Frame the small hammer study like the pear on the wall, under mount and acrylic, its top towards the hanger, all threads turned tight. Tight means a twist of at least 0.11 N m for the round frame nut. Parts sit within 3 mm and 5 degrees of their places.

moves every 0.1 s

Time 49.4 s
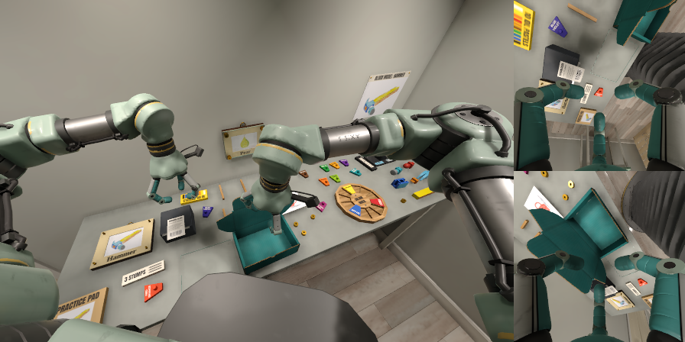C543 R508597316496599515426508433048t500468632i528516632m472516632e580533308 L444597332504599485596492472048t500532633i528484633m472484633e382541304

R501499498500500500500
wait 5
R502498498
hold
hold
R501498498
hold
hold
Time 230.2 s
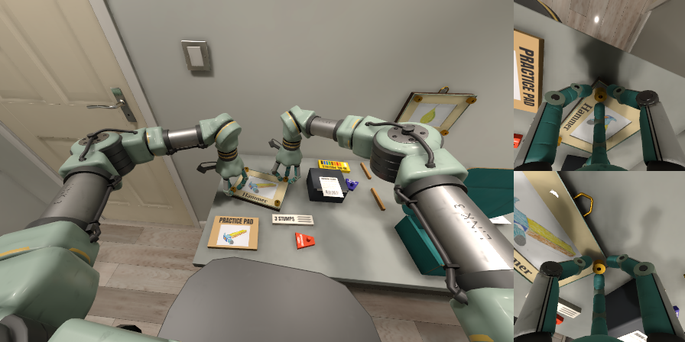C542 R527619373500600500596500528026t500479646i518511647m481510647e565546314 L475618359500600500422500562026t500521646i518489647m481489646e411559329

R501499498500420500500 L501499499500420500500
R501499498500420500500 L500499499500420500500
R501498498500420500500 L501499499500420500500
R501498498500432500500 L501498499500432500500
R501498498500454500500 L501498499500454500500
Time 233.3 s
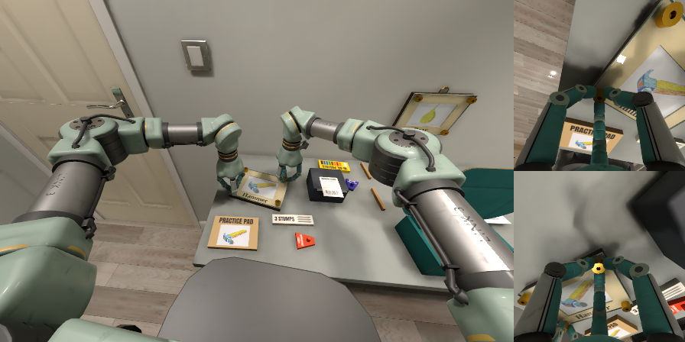C543 R527619372500600500508500400014t500484646i512507646m488507646e565549314 L475619359500600500577500564014t500515646i513494646m486492647e412549330

R501498498500581500500 L500498499500580500500
R501498498500581500500i492494496m508491495 L500497499500580500500
R502498498500580499500 L500497498501580500500
R502498498500580499500 L500497498501580500500
R502498498500580499500 L500497498500580500500
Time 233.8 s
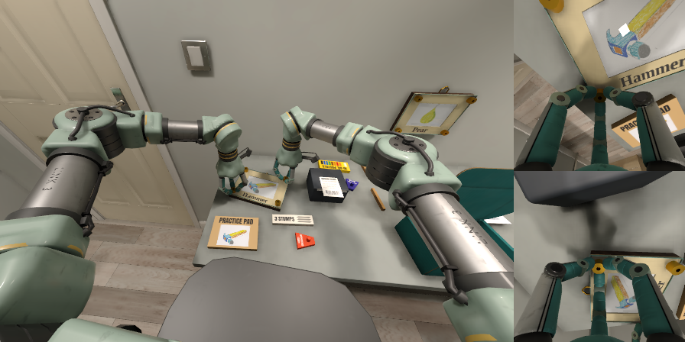C543 R526619372500600499419500441014t500484646i512507646m487507646e566552314 L476619359500600500595500467014t500516646i513494646m486493647e413544329

R502498499501580500500 L500498498500580501500
R502498499501580500500 L500498499500580501500
R502498499501580500500 L500498499500580501500
R502499498500580500500 L500497498500580500500
R502498498500580500500 L499497498500580500500
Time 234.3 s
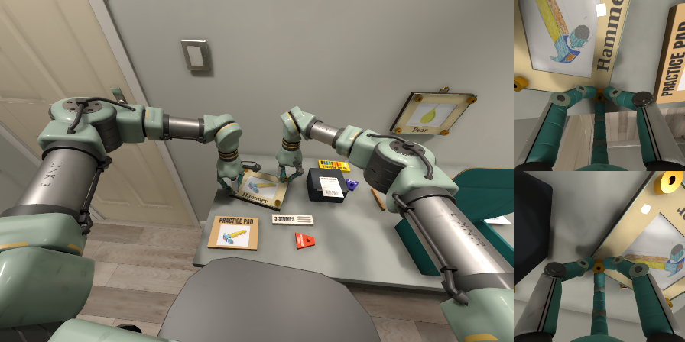C543 R526619372500600500408500538014t500484646i513507646m488507646e566555314 L476619359500600500521500402014t500515646i513494646m486493647e414539329

R502498498500577500500 L499497498500576500500
R502498498500558500500 L499497498500557500500
L500498498500535500500i491504495m512507493
R502498499500516500500
hold
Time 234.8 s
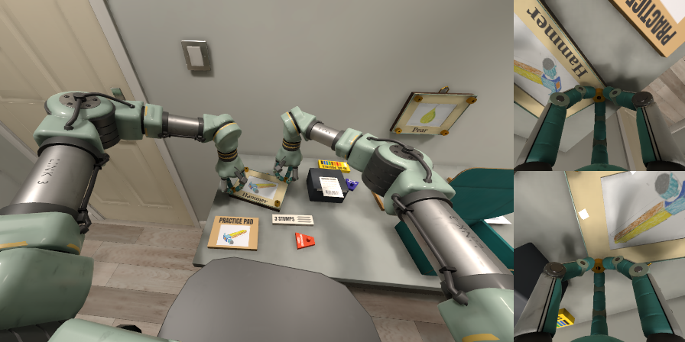C543 R527619372500600500453500588014t500483646i513506646m488507646e566557314 L475619359500600500455500411014t500515646i513492647m486493647e415537329

Rt500509496m506491495
Lt500493497i491507495m512505494
Rt500507497i494496496m505493496 Lt500495498i493505496m509504495
R501498498500499500500t500502499i498499499m502498499 Lt500498500i497502499m503501499
Rt500499500i501500500m500501500 L501497499501499501500t500501500i500499500m499500500
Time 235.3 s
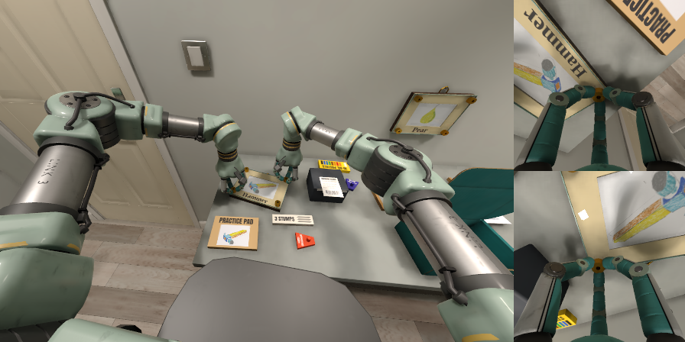C542 R527619373500600500456500590014t500483646i513506646m488507646e566557314 L475619359500600500452500412015t500515646i514492647m487493646e415537329

R500498498500498500500t500498500i502501500m498501500 L501497499501498501500t500502500i501499500m498499500
R500498498500494500500t500497500i503502500m497502500 L501497499501494500500t500503499i502498499m497498499
R500499498500475500500t500497500 L501498499500475500500t500503500i503498500m497498500
R501499498500454500500t500498500i502501500 L500499499500454500500t500503500i502499500
R501499498500435500500i502502500m497502500 L500499499500435500500i502499500m497498501
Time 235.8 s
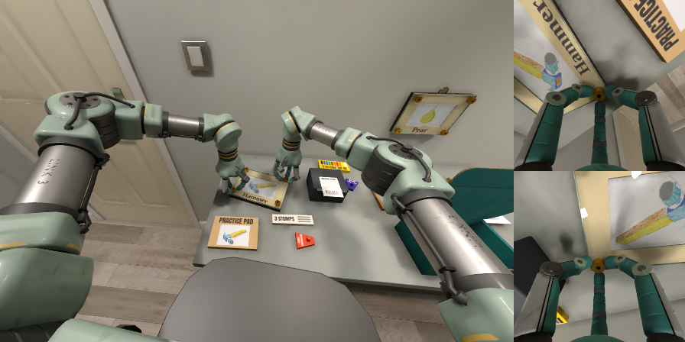C542 R527619373500600499440500580022t500479646i516508646m485509646e566556314 L475618359500600500469500405022t500519646i517490647m483491646e415537329

R501499498500426500500i502502500m497502500 L500499499500426500500t500502501
R501499498500422500500 L501499498500422499500
R500498498500421501500 L500499498500421499500
R500498498500420500500 L501499498500420499500t500501500i501500500m500499500
R500498498500420500500 L500499499500420500500
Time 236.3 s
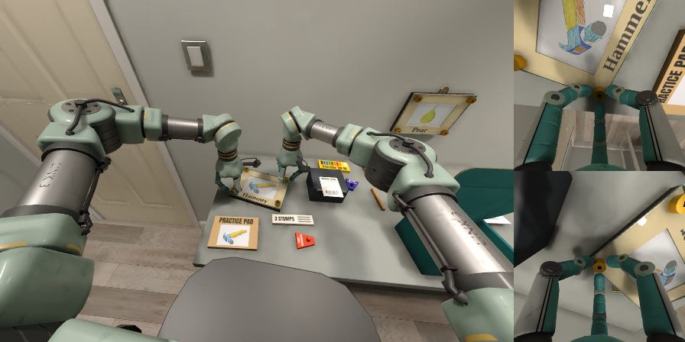C542 R527619372500600500400500496026t500479646i518510646m482511646e566553314 L475618359500600500561500421026t500521647i518489647m481490647e413541330

R501499498500420500500 L501499499500420500500
R501499498500420500500 L500498499500420500500
R501499498500420501500 L501498499500420500500
R501499498500420501500 L500498499500420500500
R501498498500420500500 L500499499500420500500
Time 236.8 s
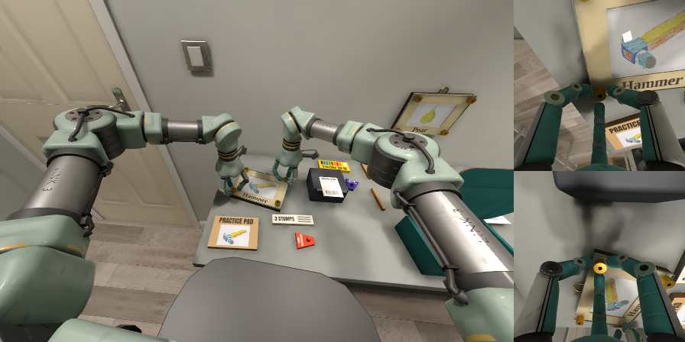C542 R527619372500600500452500412026t500479646i518510646m482511646e566550314 L475618359500600500599500511027t500521646i519489647m481489647e412545330

R501498498500420500500 L500499499500420500500
R500498498500420500500 L501499498500420500500
R500499498500420500500 L501499498500420500500
R500499498500420500500 L501498498500420500500
R501499498500420500500e495499501 L501498499500420500500e500520500
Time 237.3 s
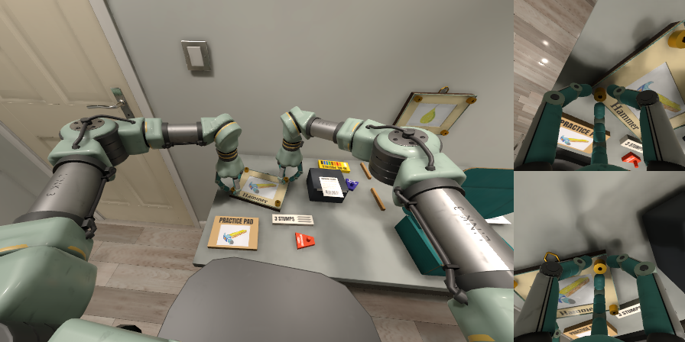C542 R527619372500600500550500413026t500479646i518510646m482511646e565548314 L475618359500600500542500591027t500521646i519489647m481489647e412550330

R501498498500420500500 L501498499500420500500
R501498498500420500500 L500499499500420500500
R501498498500420501500 L500499499500420500500
R501499498500420501500 L500499499500420500500
R501499498500420500500 L501499498500420500500
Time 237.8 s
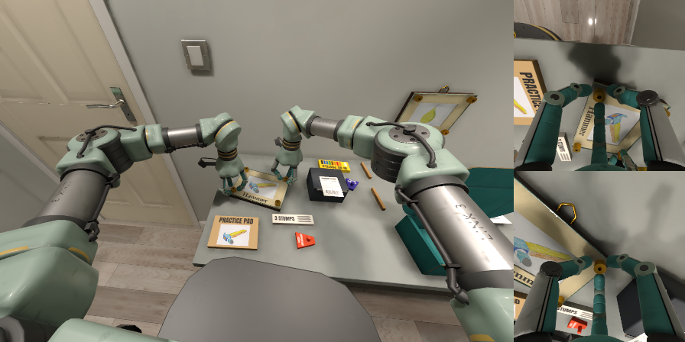C542 R527619372500600500600500498026t500479646i518510646m482511646e565546314 L475618359500600500444500583027t500521646i519489647m481489647e411557329

R501499498500420500500 L501498499500420500500
R501498499500420500500 L501499498500420500500
R501498498500420500500 L501498499500420500500
R501498498500420500500 L500499499500420500500
R501499498500424500500 L500499499500424500500
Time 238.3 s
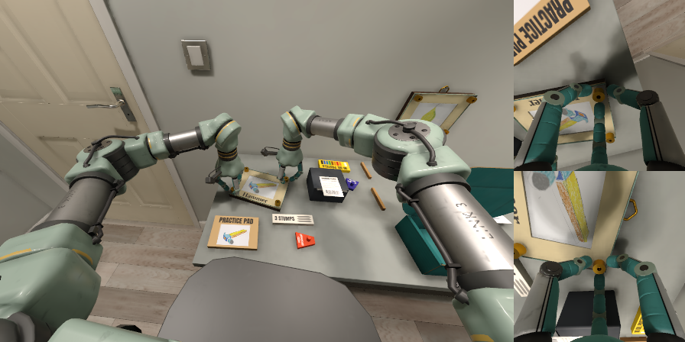C542 R527618372500600500562500578026t500479646i518510646m482511646e565545314 L475618359500600500400500506027t500521646i519489647m481489647e411564329

R501499498500443500500 L500499499500443500500
R501499499500465500500 L501499499500465500500
hold
L501498499
hold
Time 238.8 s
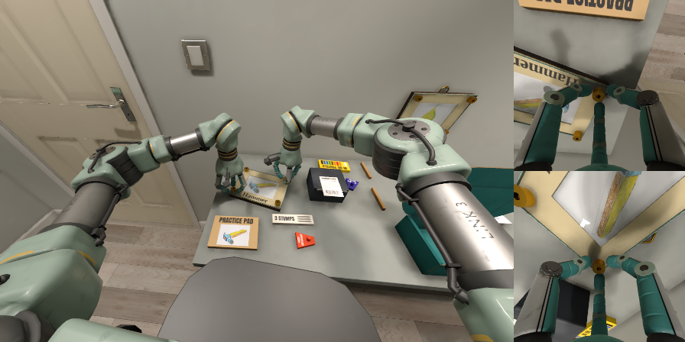C542 R527619372500600500507500600026t500479646i518510646m482511646e564544314 L475618359500600500415500448027t500521646i519489647m481489647e412567329

hold
Rt500503500i497499500m503498500 L500499498t500496500i496502500m504502500
R501498498500501500500t500504500i492496500m504498500 L500500498500501500500t500495500m505503500
R501498498500502500500t500504500i496498500m504498500 L500500499500502500500i495502500
R501498498500506500500t500504500i496498500m504497500 L501500499500506500500t500495500i495503500m505503500
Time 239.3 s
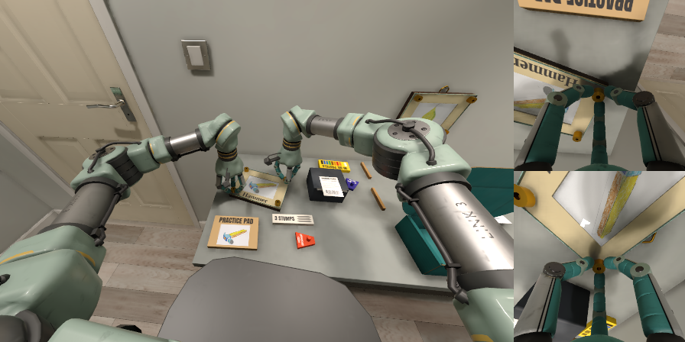C542 R527618372500600500507500600018t500482646i514508647m485509647e564544314 L475618359500600500414500449018t500517646i516491647m485492647e412567329

R501498498500525500500t500504500i501500500m504497500 L501499499500525500500t500495500i499500499m502501499
R501499498500546500500t500501500i499500500m502499500 L501499499501546501500t500499500i498501499m502501499
R501499498500565500500t500502498i494497497m504498497 L500498499501565501500t500498499i494503497m506503497
R500499498500574500500t500504498i492496496m506496496 L501498499501574500500t500495497i491506496m510505495
R500499498500578500500t500504498i494497497m504495497e499508500 L501498499500578500500t500494497m511505495
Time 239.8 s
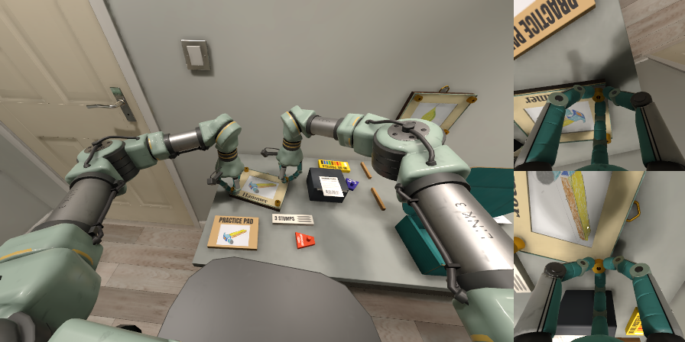C542 R527619372500600500565500576015t500483646i513507646m487509646e564544314 L475618359500600501400500510015t500514646i514491647m486494647e411563329

R500498498500579500500t500505498i495497498m504495497 L501498498500579500500t500495497i492506496m510503495
R500498498501580500500i494496497m506494496 L500498498500580501500t500495497i491506495m511503495
R501498498501580500500t500506497i493496497m507494496 L500498498500580501500t500494497i490507495m512503495
R501498498501580500500t500507497i492495496m508493495 L500498499500580501500t500493496i489507494m512503494
R501498498500580500500t500508496i491495495m509493495 L501498499500580500500
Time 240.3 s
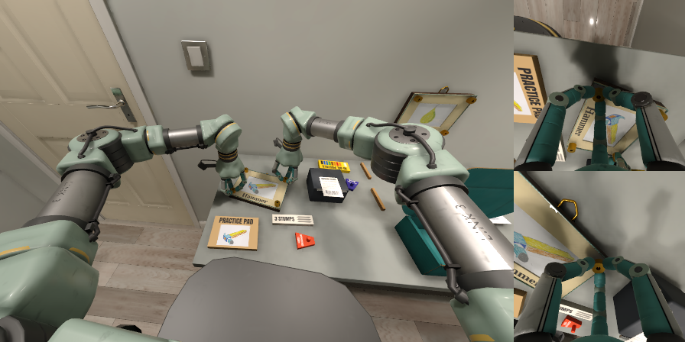C542 R527619372500600500599500484014t500484646i512507646m487508646e565547314 L475619359500600500456500590014t500514646i514492646m487494646e411556329

R501498498500580500500 L501498499500580500500
R501498498500581500500i492495496m508493495 L501498499500580500500
R501498499500581500500 L500497499500580500500
R501498499500580500500e498511501 L500497498500580500500
R501498499500580499500 L500497499501580500500t500493497i490507494m512502495
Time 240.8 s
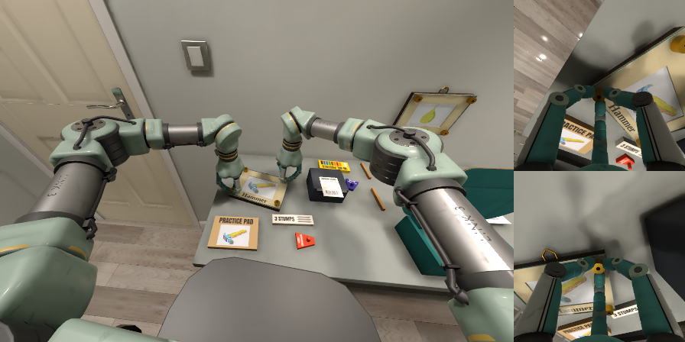C542 R527619372500600500547500412014t500484646i512507646m487508646e566548314 L475619359500600500545500589014t500515645i514492646m487494646e412550330

R501498498500580499500 L500497498501580500500
R501499498500580499500 L500498498501580500500
R501498498501580500500i493495496m508492495 L500498498500580501500
R502498498501580500500 L500497499500580501500
R502498498501580500500 L500497499500580501500
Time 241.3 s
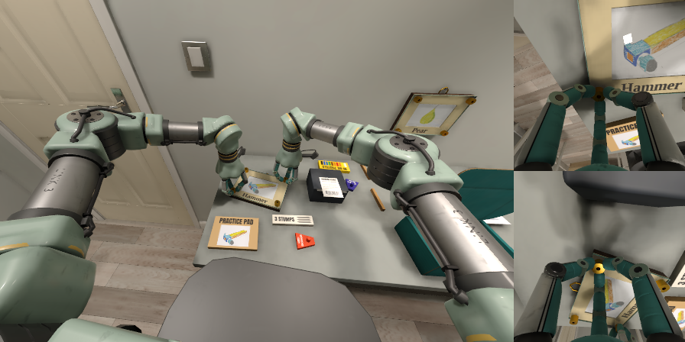C542 R527620372500600500441500419014t500484646i512507646m487508646e566552314 L475619359500600500600500498014t500515646i515493646m488494646e413545330

R502498498500580500500 L500497499500580500500
R501499498500580500500 L500498498500580500500
R501498498500581500500 L500498498500580500500
R501499498500581500500 L501498498500580500500
R502498498500581500500 L501497499500580500500
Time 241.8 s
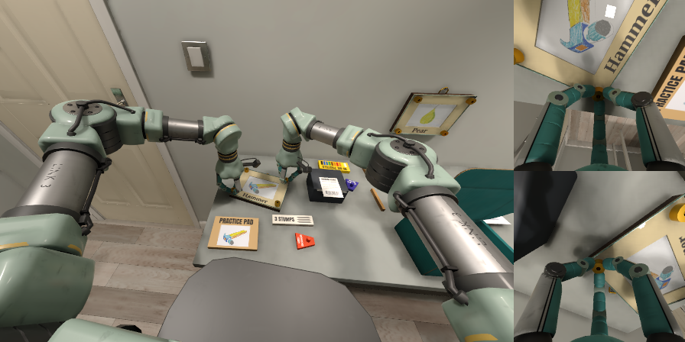C543 R527620372500600500400500499014t500484646i512507646m487508646e567554314 L475620359500600500559500419014t500514646i515493646m488493646e414541329

R502499498500580500500 L501497499500580500500
R501498499500580500500 L501497499500580501500
R501498499500576500500t500509496i494494496m508491495 L500497499501576501500
R500498498500557500500 L500497498501557500500
R500499498500535500500 L500498498500535500500
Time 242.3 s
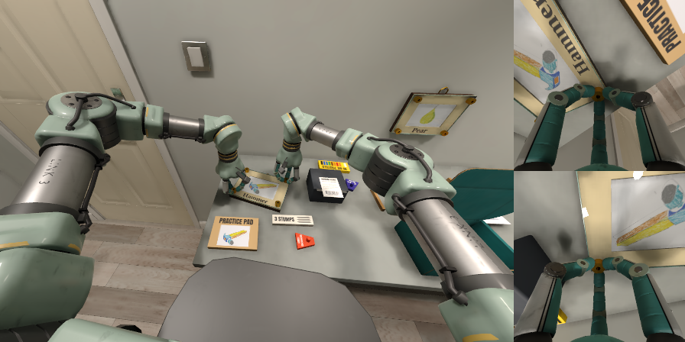C543 R527620372500600500448500585014t500484646i512507646m487507646e567557313 L475619359500600500460500408014t500514646i515493647m488493646e415537329

Rt500507497i495496497m506493496 Lt500495497i489505495m508502496
Rt500506498i497497499m504494497 Lt500496498i491504496m507501497
R501498498
Rt500507497 Li490505496
Rt500506498i498497499m503495498 Lt500497499i493504497m505501498
R501499498500499500500t500502499i499499499m501498499 Lt500499499i497501499m502500499
Rt500499500i501500500m499500500 L501497499500499500500t500501500i501500500m499500500
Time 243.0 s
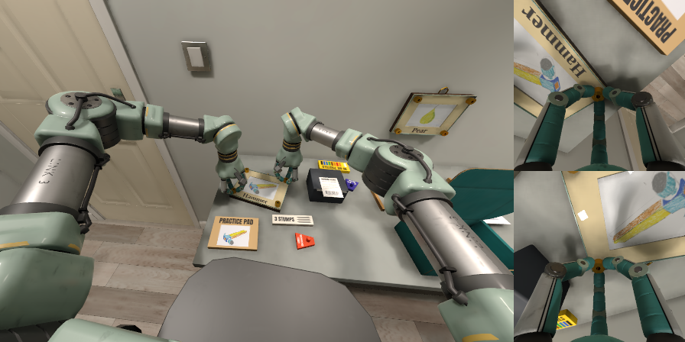C542 R527620372500600499456500590015t500483646i513507647m487507646e567557314 L475619359500600500453500412015t500514646i515492647m488493647e415537329

R501499498500498500500t500497500i502501500m498501500 L501498499500498500500t500502500i502499500m498499500
R500499498500494500500t500496500i503502500m497501500 L501498499500494500500t500503500i503498500m497498500
R500499498501475500500m497501500 L501499499500475500500t500504500m497498500
R500498498501454500500t500499500i502501500 L501499498500454500500t500503500m497498500
R501498498501435500500i503502500m498501500 L500499498500435500500m497498500
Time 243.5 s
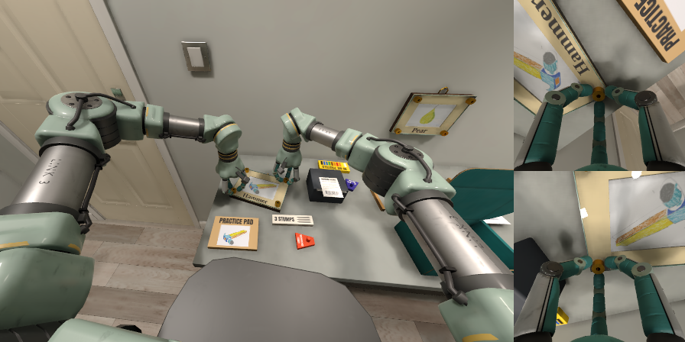C542 R527620372500600500440500580023t500479647i516509646m483509646e567557314 L475619359500600500469500405023t500519646i519490647m484491647e415538329

R501498498500426500500t500499500m499501500 L500499498500426500500t500502501
R501499499500422500500t500499500m499501500 L500499498500422500500
R501499499499421500500m499501500 L501498499500421500500
R501498499500420500500 L501498499500420500500t500501500i500500499
R501498498500420500500 L501498499500420500500e498515501
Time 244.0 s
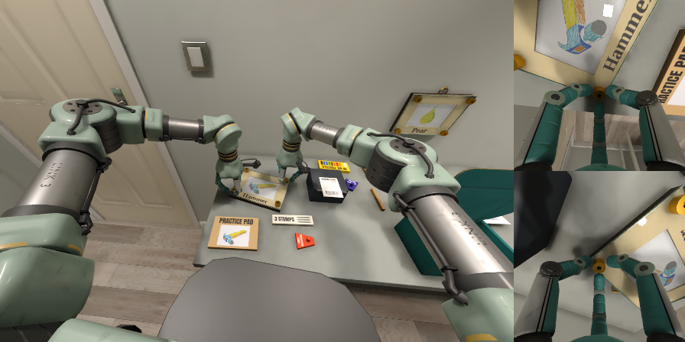C542 R527620372500600500400500506026t500479646i518510646m482510646e566553314 L475619359500600500553500415026t500521647i519490647m482489647e414541330

R501498498500420500500 L501499499500420500500
R501498498500420500500 L501499499500420500500
R501499498500420500500 L501499499500420500500
R500499498500420500500 L500498499500420500500
R501499498500420500500 L500499498500420500500
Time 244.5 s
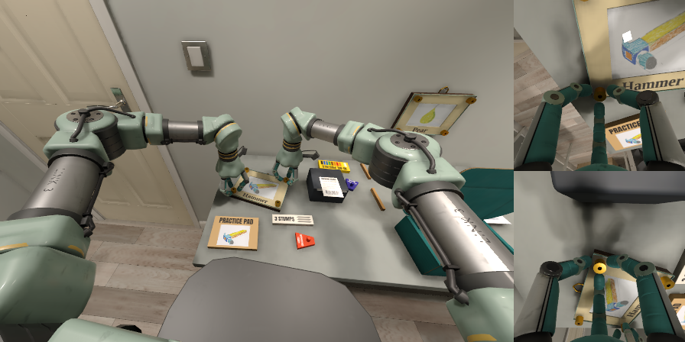C542 R527619372500600500452500412026t500478646i518510647m482510646e566550314 L475619359500600500599500511026t500521646i519490646m482489647e413546330

R500498498500420500500 L500498498500420500500
R501498498500420500500 L501499498500420500500
R500498498500420500500 L501499499500420500500
R501499498500420500500 L501499499500420500500
R501499498500420500500 L501499499500420500500
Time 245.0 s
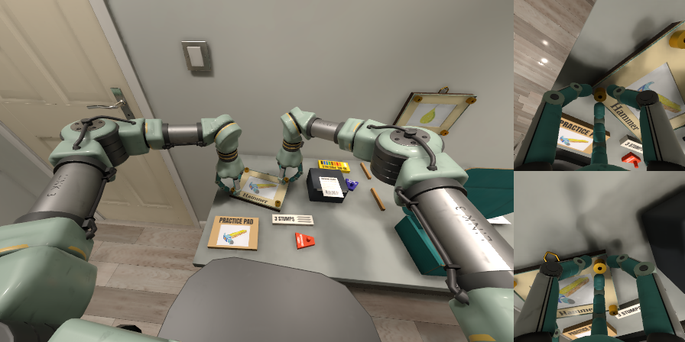C542 R527619372500600500550500413026t500478646i518511647m482510646e566548314 L475619359500600500542500591026t500521646i519490646m482489647e412551330

R501499498499420500500e495503501 L501498499500420500500
R501498498500420500500 L501498498500420500500
R500498498499420500500 L501498499500420500500
R501499498500420501500 L501499499500420500500
R501498499500420500500 L501499499500420500500
